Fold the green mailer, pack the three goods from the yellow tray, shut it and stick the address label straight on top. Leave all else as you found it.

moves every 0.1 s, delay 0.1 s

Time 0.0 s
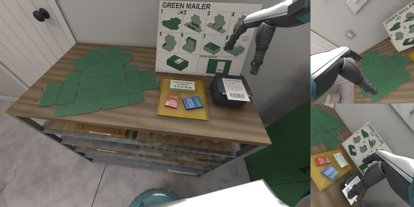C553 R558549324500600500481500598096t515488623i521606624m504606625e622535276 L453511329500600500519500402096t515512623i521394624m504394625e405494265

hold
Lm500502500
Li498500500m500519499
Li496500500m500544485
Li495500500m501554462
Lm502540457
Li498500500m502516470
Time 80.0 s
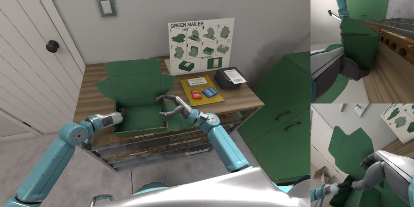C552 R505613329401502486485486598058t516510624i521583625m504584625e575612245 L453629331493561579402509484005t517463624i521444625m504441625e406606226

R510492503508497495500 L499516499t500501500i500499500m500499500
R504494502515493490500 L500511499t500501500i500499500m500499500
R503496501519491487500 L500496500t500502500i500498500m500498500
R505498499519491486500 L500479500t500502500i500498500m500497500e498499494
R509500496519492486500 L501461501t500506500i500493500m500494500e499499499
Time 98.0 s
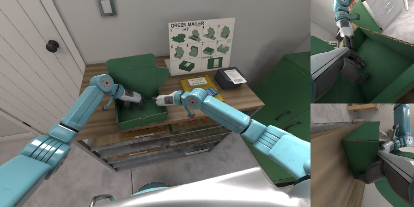C553 R506630352482569571402493482006t515537624i521556624m504559624e591594278 L474633341499600510402501481026t516473624i521433625m504432625e424590270

Ri500493497 L499491500
Rt503512496i500494498m500497499 L499477500i500499500
Rt503509498i499495499m500498500 L500462501t500502501i500498500m500499501
L498454501502498496500t500500501i500501500
Rt503509497m500497499 L493452504504494488500t500496499i500505499m500501499e479494498
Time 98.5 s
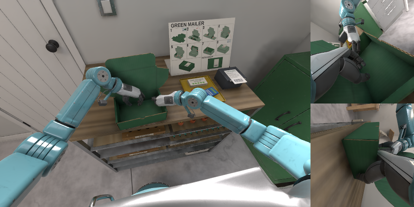C553 R506630352482569570402493482006t515537624i521557624m504559625e591594278 L473621341500599510402502481028t515474624i521432625m504431625e422588271

L488452504504490481500t500499500i500501500m500502500e475499491
L486450502503486479500m500501500e479503488
L487449498500484481500
L487449495497481484500
L486452493493479488500
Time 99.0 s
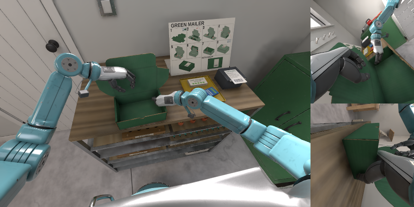C553 R506630352482569570402493481006t515537624i520557625m504559625e591594278 L468595342527595518414532460026t515473624i521433625m504433625e412587267

L484457493491478493500
L483463493489478498500
L484470494488477501500
L483476496488477503500
L482480498489477505500
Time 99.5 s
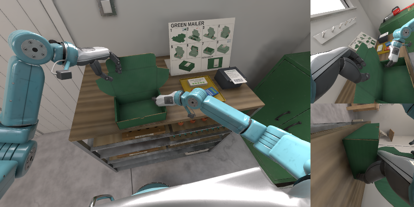C553 R506630352482569570402493482006t515537624i520557625m504559625e591594278 L460575339527595513440527424026t515473624i521433625m504433625e406583268

L482484501490477506500
L482488504492477506500
L482493506493476505500
L483496508495475505500
L484500510497475504500
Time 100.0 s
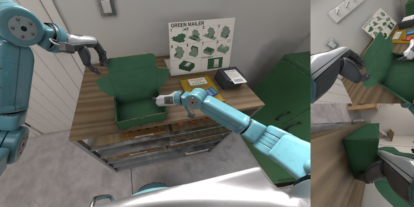C553 R506630352482569570402493482006t515537624i520557625m504559625e591594278 L450568340514599506477509403026t515473624i521433625m504433625e405574273

L486504512499475502500
L489508513502475499500
L492511514504476497500
L495511511505481497500
L498507506503490498500
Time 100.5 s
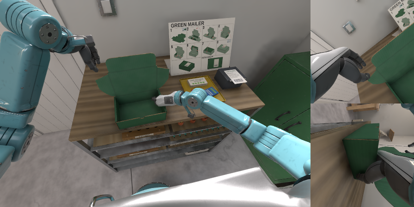C553 R506630352482569570402493482006t515537624i520557625m504559625e591594278 L443571347510599513521510403026t515473624i521433625m504433625e407574275

hold
hold
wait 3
L501500499
hold
hold
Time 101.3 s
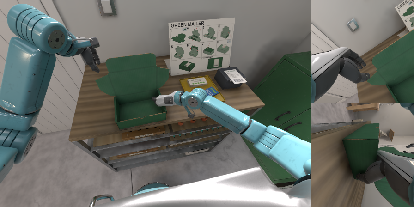C553 R506630352482569570402493482006t515537624i520557625m504559625e591594278 L443572347511598515526512404026t515473624i521433625m504433625e408575275

hold
Rt503511497i500492497m500496499 L517499507500501500500
Rt504519492i500487494m500494497 L533499513500503500500
Rt504522491i499485494m500493497 L537499513501503501500e520491514
Rt504523491i499485494m500493497 L529499508t500497500i500503500m500503500e511489511
L516499504t500495500i500505500m500505500e504492506
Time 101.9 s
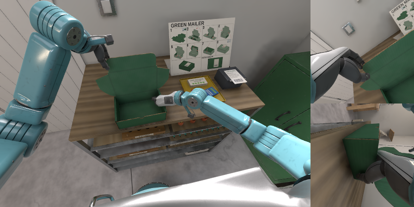C553 R506630352482569570402493482005t516538624i521556624m504558624e591594278 L454572351511598515523512403026t515473624i521433625m504433625e414573279

Ri499485493 Li500505500m500505500
Lt500496500i500505500m500505500
Lt500496500i500505500m500505500
Lt500496500i500505500m500505500
Lt500496500i500505500m500505500
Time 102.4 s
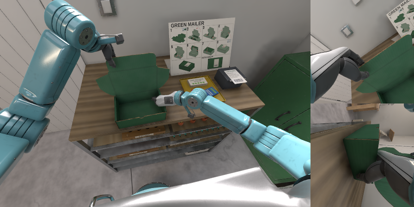C553 R506630352482569570402493482004t515537624i519556624m504558624e591594278 L458572352511598516523513403012t516467624i521440626m504440625e416571281

Lt500496500i500506500m500505500
Lt500496500i500506500m500505500
Lt499495500i500505500m500505500
Rt505525490i500484493m501493497 Lt500499499i500502499m500501499
Rt506528487i500482491m501491496 Lt501487495i499510496m500504498
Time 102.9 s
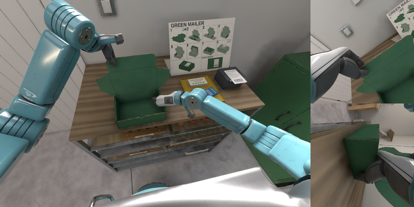C553 R506630352482569570402493482004t515537624i519556624m504558624e591594278 L458572352511598516523513403001t515462625i521447626m504447626e416571280

Rt506531485i501480490 Lt503474488i498518491m500508495
Rt507532484i502478489m500490495 Lt505464481i498521488m501510494
L500500499501500500500
L501500497507500502500i498522488m501510495
Rt506529486i500481490m501491496 L501501495514500503500t505467483i498523488
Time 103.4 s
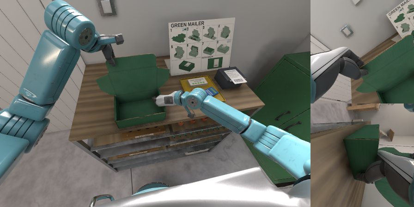C553 R506630352482569570402493482004t515538624i519556624m503557624e591594278 L458572352511598516523513404000t515460624i520449625m505448624e416571280

Rt506532484i500479489m501490495 L502501492520500504500m500511494
Rt505529486i498481490m501491496 L502502491523500505500
Rt503522490i497485493m501494497 L503503490524500506500
L503504489525500506500
R500501500t503524490i496484493m500493497 L503506488526500506500
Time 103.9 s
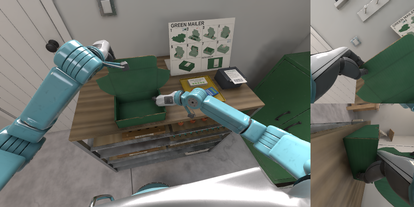C553 R506630352482569570402493482004t516538624i524555624m504557624e591594278 L459572350503587549521547414000t516460623i522448626m507448625e410581271

Rt504528487i496482491m500492496 L502508488526500506500m498513493e488521471
Rt504526488 L502510489526500506500e489519471
Rt504522491i499484493m500494497 L503511490526500506500e493519471
Rt504525489i498482492m500493497 L503513490525500507500e497518473
Rt504529487i498480490m500492496 L503515492524500506500m496514492e499515476
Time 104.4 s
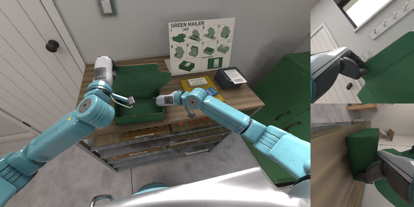C553 R506630352482569570402493482004t517538624i521556624m504557624e591594278 L460575344495556583514582445000t517460623i522448626m509447625e404592257

Rt505531484i500477488m500490495 L502517495522500506500e502512482
L502518499519500505500e504509489
L501518503516500505500e505506496
Rm501491496 L500518506514500504500e506503501
L499517507511500503500
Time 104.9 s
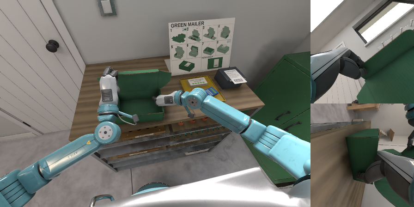C553 R506630352482569570402493482004t516538624i521556624m503557624e591594278 L460579342492521598505598480000t516459623i522448626m506447626e405597249

L499515508510499502500
L499513508509499502500
L499511506507499502500t504476489i497519491m499511494
L500506503499500501500t501491497i499507497m499504498
L500499500491500498500t500500499i499499500m501499500
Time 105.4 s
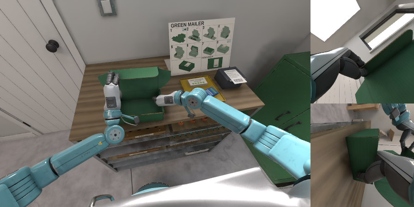C553 R506630352482569570402493482004t516538624i521556624m504557624e591594278 L460584344492500600501600500000t516459624i522448626m505447625e408598251

L500493498485499496500t500500499i499498500m501498500
L500490497482499496500t500501500i500498500m501498500
Rt504531485m501491495 L498488497481499496500t500502500i500499500m500499500
L493488496481500496500t500505500i500494499m500496499
L483490496483500496500t500511500i500487498m499489499e484491497
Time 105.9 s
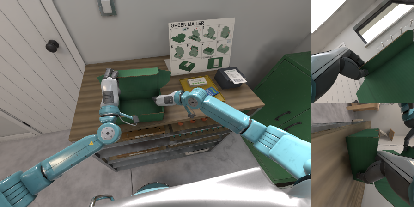C553 R506630352482569570402493482004t516538624i521556624m504557624e591594278 L460581342492525597506597476003t516462624i522444626m506443626e405598248

Rt502525490i498481491m500493497 L473492495484500496500t499510501i500485498m499487499e476486496
Rt502521491i498483492m500494497 L465493494484500496500t499507501i499493500m499489499e469481493
Rt502523490 L463495494485500496500i499500501m499497500e468479491
Rt502527488i497481490m501493496 L475497496491500498500t500502500m499502500e479485494
Rt503521491i501483492m501494497 Le492494498
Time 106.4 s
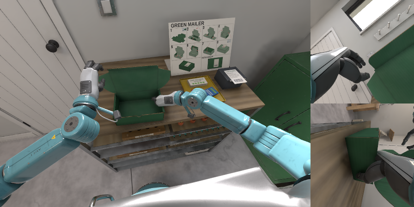C553 R506630352482569570402493482004t515538624i519556624m504557624e591594278 L446578339495553585512585448028t515473624i521431625m505429625e392591245

hold
hold
L500500500m500501501
hold
hold
R500499500
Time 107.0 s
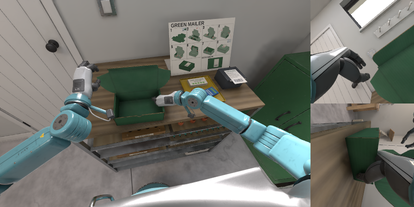C553 R506630352482569570402493482004t515538624i518556624m505557624e591594278 L444578339495555583512583446026t515474624i521432626m504433626e390589244

hold
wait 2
R500502500505500501500 L501495511494505499500
R500505499509500502500 L505491521490509498500
R500507498510501502500 L520491519493507498500
R501509499509501501500t503525490i501481491m500493497 L534496511497503499500
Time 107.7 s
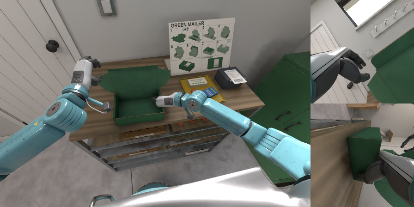C553 R505630352481563575402492482004t516537624i518556624m505557624e591595276 L446576344502562579509578438026t515474624i521432626m504433626e389585248

R502511499507500501500t503528487i501479490m500492496 L537499507e526508523
Rt504533483i499481491m500490495 L529501505t500498500i500504500m500504500e522505518
L516500503t500496500i500506500m500506500
Rt503533483 Lt500496500i500506499m500506499
Lt500496500i500506499m500506499
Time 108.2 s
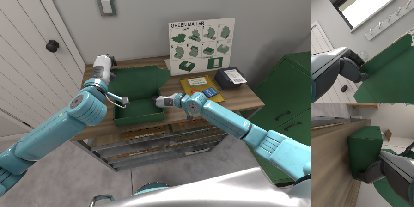C553 R505629352481561577402491482004t517538624i521556624m505557625e591596275 L460575346503563578509577437019t515471624i521437626m504437626e400588258

Lt500496500i500505500m500506500
Lt500496500
Lt500496500i500504500m500505500
Lt500496500i500505500m500506500
Lt500496500i500505500m500505500
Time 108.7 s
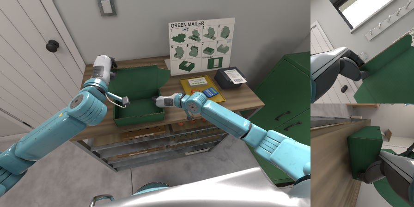C553 R505629353481562576402491482004t516538624i521556624m505557625e591596275 L460575346504563578509577437006t515465624i521444625m504445625e400588258

Lt500496500i500505500
Lt500499500i500501500
Lt501487495i499508496m500505497
Lt503474488i499516491m501510494
Lt504467483i498521489m501512493
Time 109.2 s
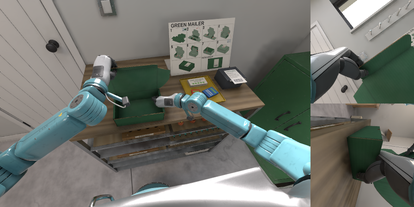C553 R505629352481562576402491482004t516538624i521556624m505557625e591596275 L460575346504563578509577437000t515462624i520449625m504449625e400588258

L500501500502500500500
L500504498513500502500i501521489m501512493
L500509495524499503500
L501513496526500504500e505520475
L501514499523500504500e506514483
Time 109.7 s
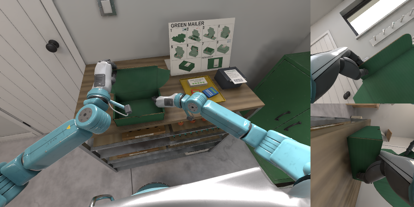C553 R505629353481562576402491482004t516538624i521556624m505558625e591596275 L460576345502544590507590456000t516461623i521449625m507449625e401593253

L501514503519500503500e507509491
L501514505516500502500
L500514506514501502500
L500516507512501502500
L500515508511500502500i498521489m497514492
